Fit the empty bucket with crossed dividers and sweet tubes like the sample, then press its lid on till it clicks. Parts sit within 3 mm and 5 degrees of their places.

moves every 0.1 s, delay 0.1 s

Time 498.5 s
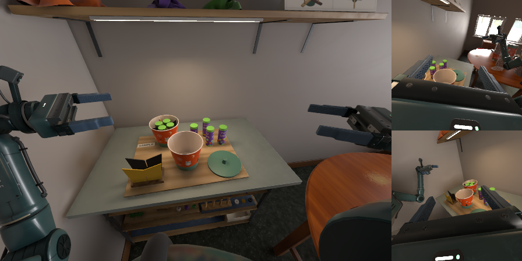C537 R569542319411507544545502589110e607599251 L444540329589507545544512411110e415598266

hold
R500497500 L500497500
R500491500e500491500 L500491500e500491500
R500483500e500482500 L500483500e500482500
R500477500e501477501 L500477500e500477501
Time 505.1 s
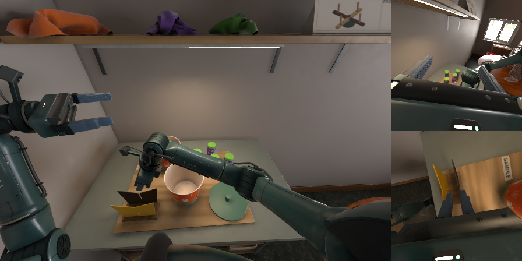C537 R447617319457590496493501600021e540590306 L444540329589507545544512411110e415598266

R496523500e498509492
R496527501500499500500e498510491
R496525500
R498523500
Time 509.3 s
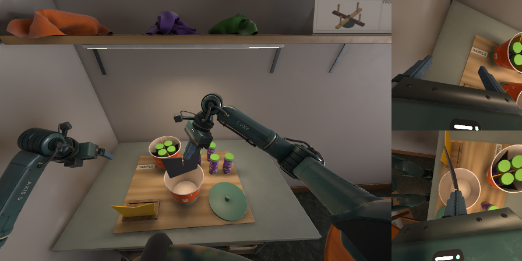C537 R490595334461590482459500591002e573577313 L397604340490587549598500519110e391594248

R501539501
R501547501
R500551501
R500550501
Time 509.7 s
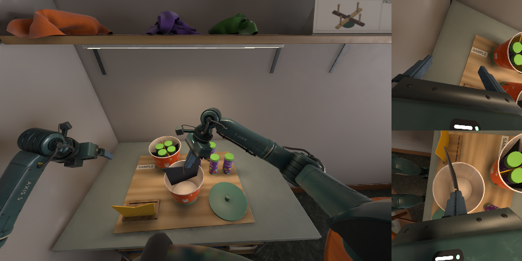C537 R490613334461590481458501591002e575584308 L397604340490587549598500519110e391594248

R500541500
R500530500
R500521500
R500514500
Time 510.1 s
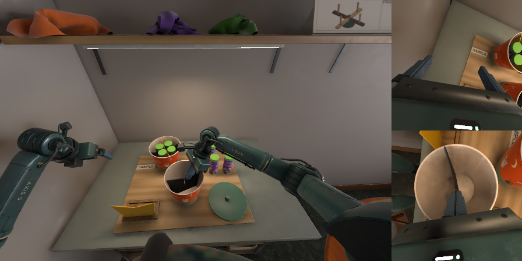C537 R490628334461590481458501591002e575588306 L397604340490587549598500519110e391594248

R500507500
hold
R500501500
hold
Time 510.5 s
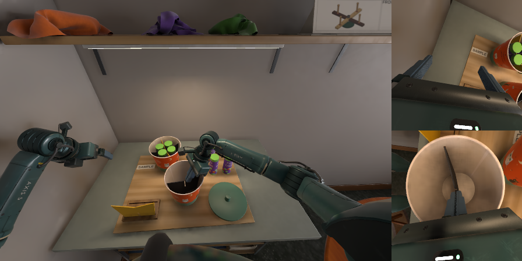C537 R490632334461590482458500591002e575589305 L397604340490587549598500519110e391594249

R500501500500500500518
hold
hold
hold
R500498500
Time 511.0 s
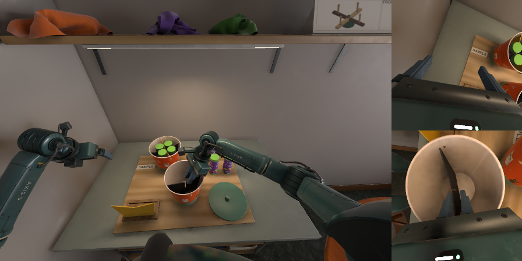C537 R490632334461590482458500591020e575589305 L397604340490587549598500519110e391594248

R500488500
R498477499
R494469496
R488467491500501500500
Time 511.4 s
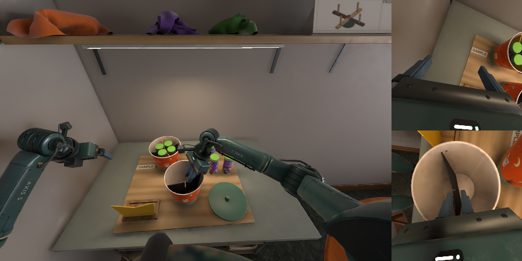C537 R489626334461590482459500591020e575586307 L397604340490587549598500519110e391594248

R479471485500505501500e488499505
R470478480500509501500
R464488476500511501500
R461496474501510501500
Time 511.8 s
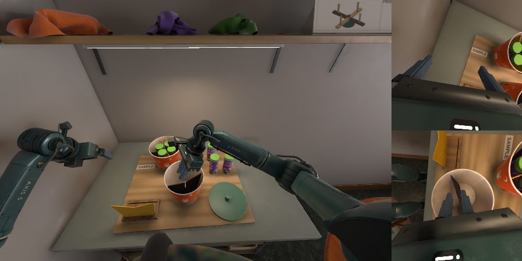C537 R479614327458590486467500594020e568587309 L397604340490587549598500519110e391594249

R460501472501510501500
R460501472501510501500
R460501473501510501500
R462502474501510501500e466510493
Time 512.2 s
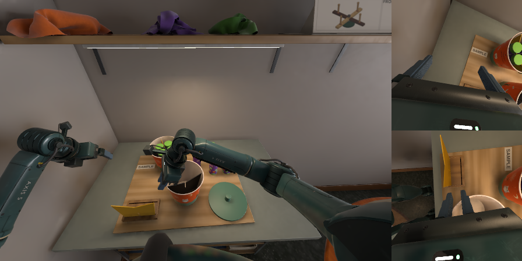C537 R462614315456589494482498598020e555590308 L397604340490587549598500519110e391594249

R469502478500508501500e471508492
R478501484500506500500e478505494
R489503492
R496506498
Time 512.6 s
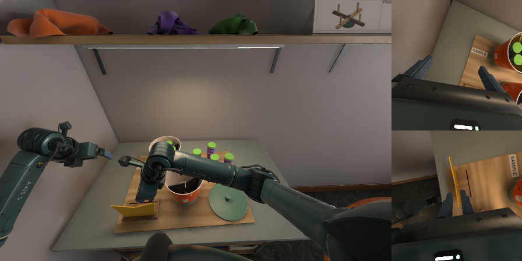C537 R450615306455589499492497600020e545593305 L397604340490587549598500519110e391594249

R500505501
R500503500
hold
hold
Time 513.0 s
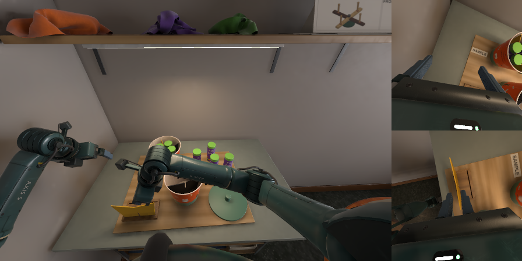C537 R450617306455589499492497600020e545593305 L397604340490587549598500519110e391594249

hold
R498511499501501501500
R495523498
R496528498
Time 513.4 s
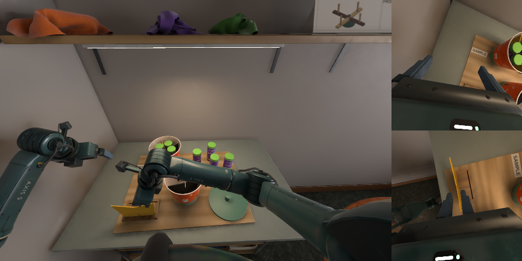C537 R449622306454589500493496600020e545595303 L397604340490587549598500519110e391594249

R497525499
R499524500
R499522500
R500513500
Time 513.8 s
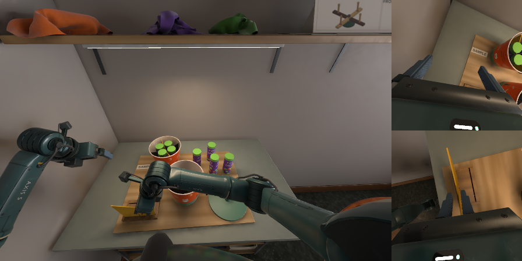C537 R448632306454589500493496600020e546598300 L397604340490587549598500519110e391594249

hold
hold
R500500500
R500500500500500500480
hold
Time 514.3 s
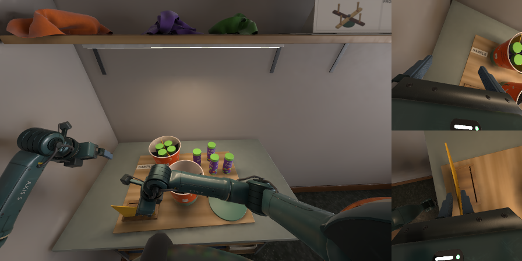C537 R448633305454589500493496600018e547598300 L397604340490587549598500519110e391594249

hold
hold
R500498499
R500487499
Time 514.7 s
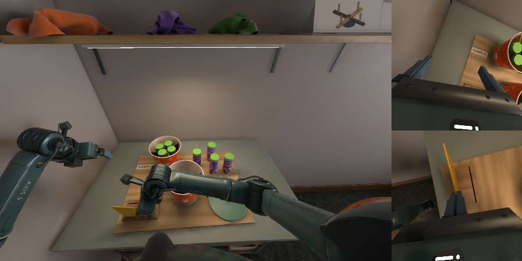C537 R448633306454589501493496600003e547598300 L397604340490587549598500519110e391594248

R500473499500501500500
R500461500500507500500
R502453502499513500500e490491506
R506450505499520501500
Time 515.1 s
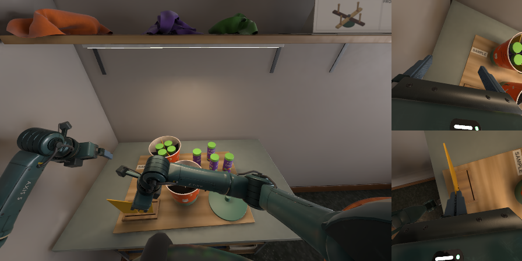C537 R448618306454589505503496600002e544595303 L397604340490587549598500519110e391594248

R511452508499525501500
R516460511499527500500e496484513
R521465513499528500500e503476519
R528472515499527500500e512474521
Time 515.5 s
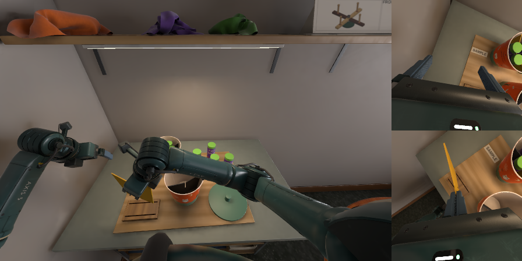C537 R455600310458588521541498591002e543588308 L397604340490587549598500519110e392594248

R534478517499527500500e519474520
R540486519498527500500e529472519
R545491521498527500500e536471516
R547497522499526500500e540472512
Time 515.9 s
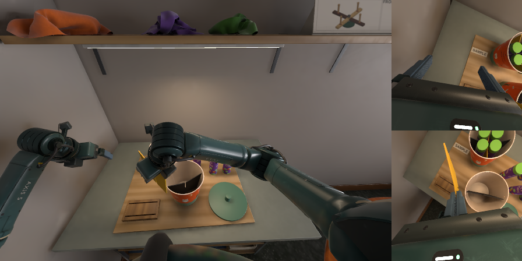C537 R472593319469589534574500567002e554576316 L397604340491587549598500519110e391594248

R546501521499524500500e543470509
R538502517499518500500e537474505
R527502512499513500500e524483501
R514505506499507500500e513493499
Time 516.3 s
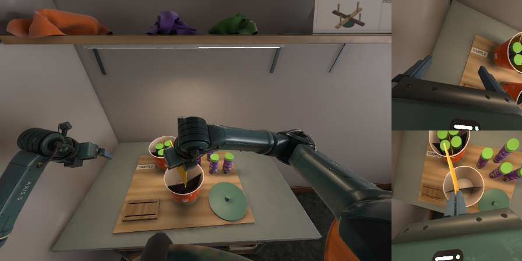C537 R488593326480589540590501544002e570566319 L397604340490587549598500519110e391594248

R504506502500502500500
R500505500
R500503500
hold
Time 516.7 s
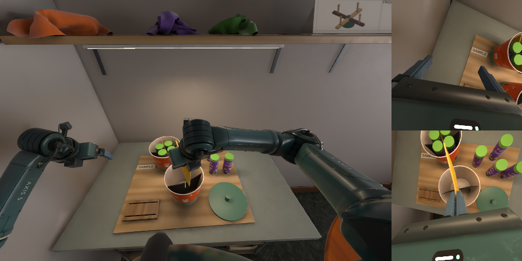C537 R490595326481589541591501542002e571566318 L397604340490587549598500519110e391594248

hold
hold
R500512502
R500525503
R500530503
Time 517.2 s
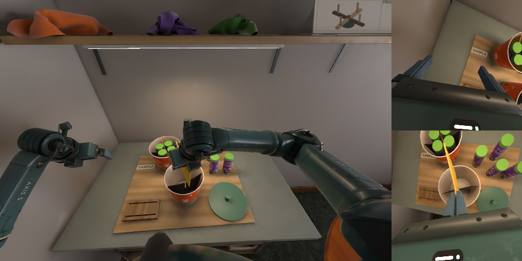C537 R490599327481589541591500542002e572568317 L397604340490587549598500519110e392594248

R500529502
R500528500
R500528500
R500527500
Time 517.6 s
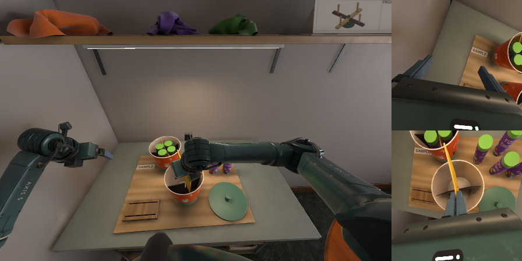C537 R490612327481589541591501542002e574574314 L397604340490587549598500519110e391594248

R500527500
R500525501
R499522502
R500525501
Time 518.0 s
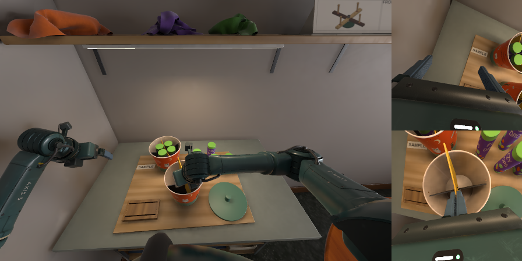C537 R489621328479588543591501542003e575578312 L397604340490586549598500519110e391594249

R500531501
R499535503
R500533504
R500525503
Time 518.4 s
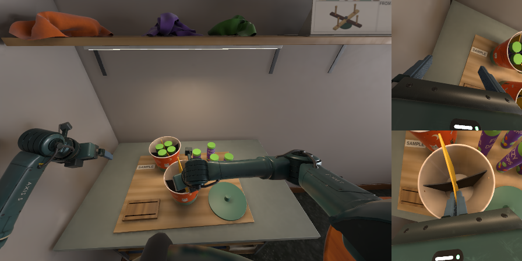C537 R489627328480588543591501542003e574581311 L397604340490586549598500519110e391594249

R501520503
hold
hold
R501511501
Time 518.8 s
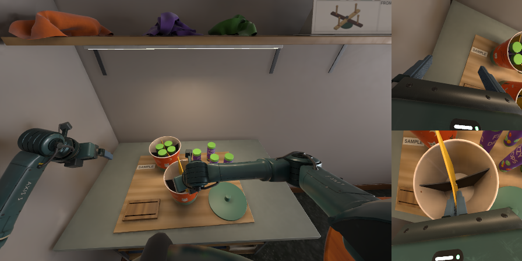C537 R489628329479588542591501542003e575581311 L397604340490586549598500519110e391594249

R501505501e498497502
R501502500
R501500500
hold
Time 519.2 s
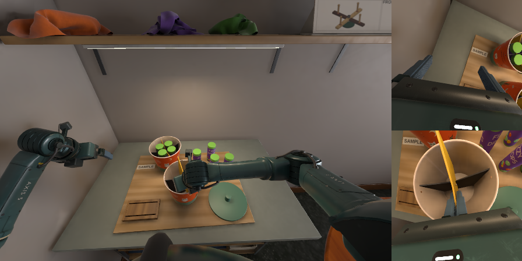C537 R489628328480589541591501542003e575580311 L397604340490587549598500519110e391594248

hold
hold
hold
hold
R499500500500500500518
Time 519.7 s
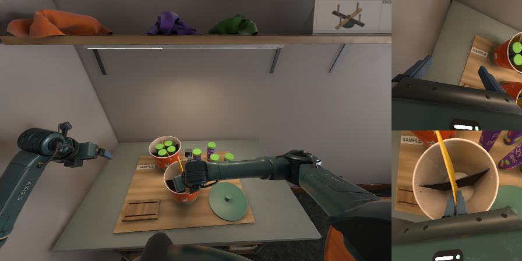C537 R489628328480589541591501542003e574580311 L397604340490587549598500519110e391594248

hold
R500500500
hold
R501497499502500501500
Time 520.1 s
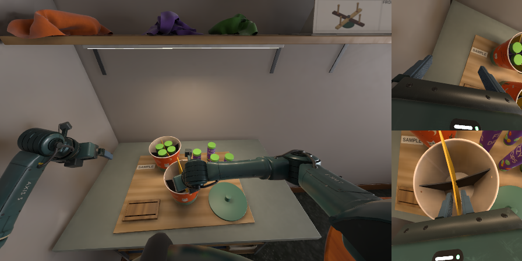C537 R489628328480589541591501542021e574580311 L397604340490587549598500519110e391594248

R501491498506501503500
R501488497509501504500
R501488497510501504500
R501491498507501503500
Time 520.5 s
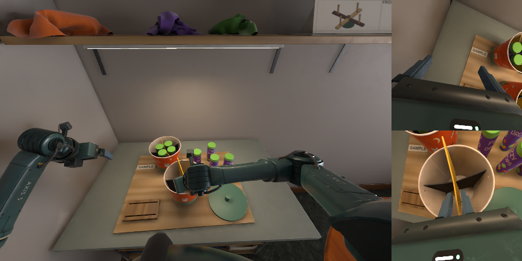C537 R489624327476583551591501541021e576580310 L397604340490587549598500519110e391594248

R501496499504500502500
hold
hold
R500500500
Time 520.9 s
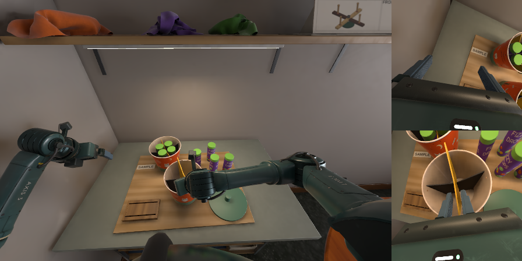C537 R490623327475581553591501541021e577581310 L397604340490587549598500519110e391594248

hold
hold
R500500500500500500480
hold
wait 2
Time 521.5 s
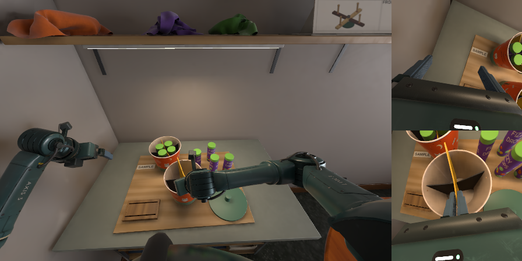C537 R490623327475581553591501541003e577581310 L397604340490587549598500519110e391594248

hold
hold
R500502500499501499500
R501506499497501498500
R502510498
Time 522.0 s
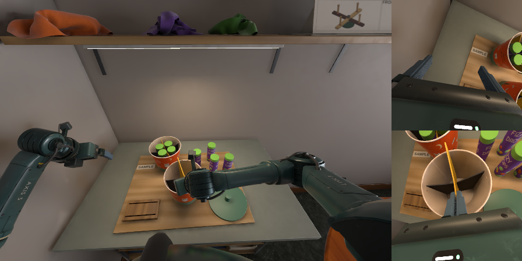C537 R490623327476581553591501540002e576581310 L397604340490587549598500519110e391594248

R502516497497500499500
R503521497
R502527499
R501528502
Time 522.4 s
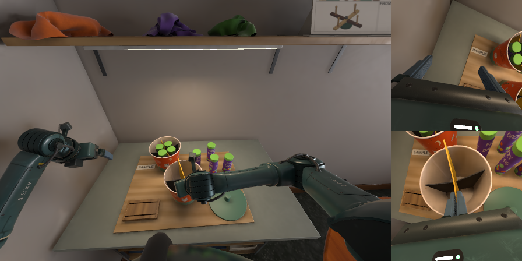C537 R490626326476581553591501541003e577582310 L397604340490586549598500519110e391594249

R501522503
hold
hold
R501508502498500498500
R500500501
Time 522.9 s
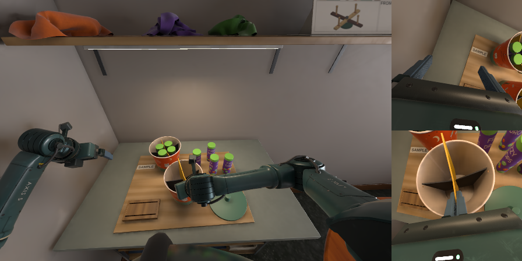C537 R490627326476582553591501541002e577583309 L397604340490586549598500519110e391594249

R500496501496499497500
R499492502494499497500
R500493501494500497500
R500497500495500498500
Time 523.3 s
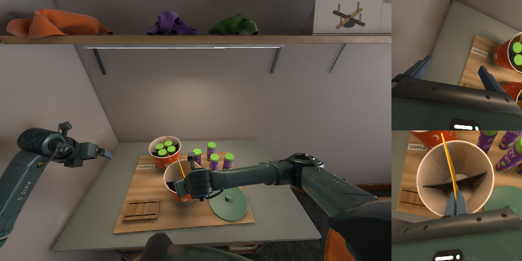C537 R490625326479586547591500541002e576581310 L397604340490587549598500519110e391594249

R500501500497500499500
R500502500e500497502
hold
hold
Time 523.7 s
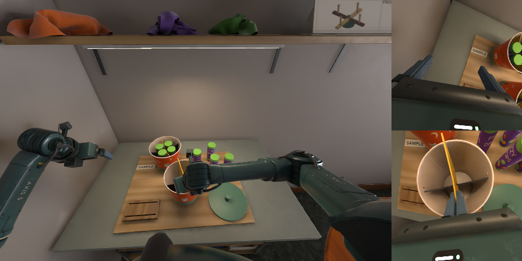C537 R490625326480588544591500541002e575580311 L397604340490587549598500519110e391594248

hold
R501499499500499500500
R502498498499499500500
R501498498
